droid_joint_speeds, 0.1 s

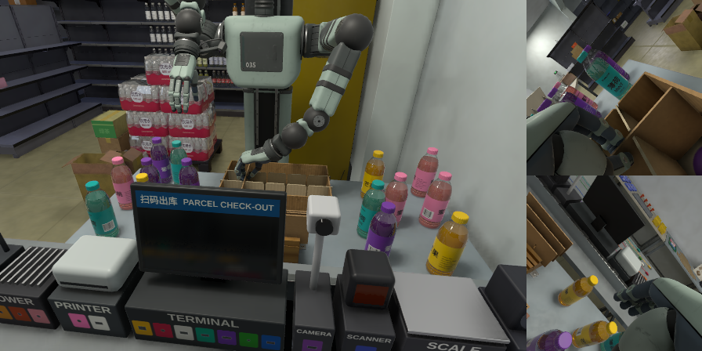R joints 153 22 38 126 43 2 2, 472 -143 254, 0 0 -100, 100 0 0, 81, tips 13 -10 103, 18 89 104, 3 90 105, -11 90 102. L joints 104 11 21 96 -28 -15 -88, 427 -7 21, -5 -23 -97, 2 97 -23, 3, tips 14 -34 103, 18 -49 106, 5 -50 105, -10 -50 101. Torso joints 621. Base. Camera 1199 130 468, -86 -10 -49, -12 99 0

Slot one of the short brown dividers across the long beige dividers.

[0.00, 0.00, 0.00, 0.00, 0.00, 0.00, 0.00, 0.00, 0.000, 0.000, 0.000, 0.000, 0.000, 0.000, 0.000, 0.000, 0.000, 0.000, 0.000, 0.000, 0.37, 0.09, 0.03, 0.23, 0.07, 0.00, 0.21, 0.80, -0.001, 0.010, 0.001, 0.000, 0.000, 0.000, 0.000, 0.000, 0.000, 0.000, 0.000, 0.000, 0.000, 0.000, 0.000, 0.00]
